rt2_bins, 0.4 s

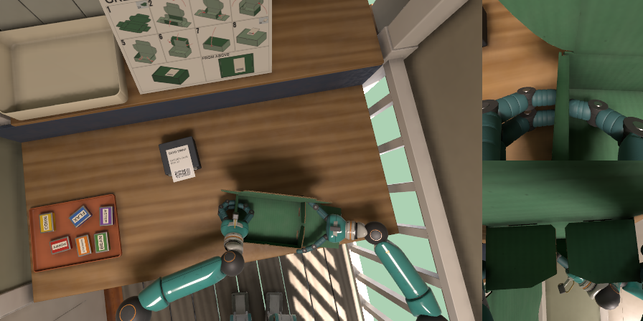R 555 -99 48, 9 92 -37, -100 10 0, 126, tips 0 -89 137, 12 89 137, -12 88 138. L 628 119 31, 74 -5 -67, -11 -99 -4, 6, tips 0 12 130, 12 -11 130, -12 -11 130. Base. Camera 624 115 1089, 14 -1 -99, 0 -100 1

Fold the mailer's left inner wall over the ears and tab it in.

0 127 128 128 128 128 128 0 128 126 127 128 128 128 128 128 128 128 127 115 136 127 124 254 128 126 127 128 129 128 128 128 128 128 128 128
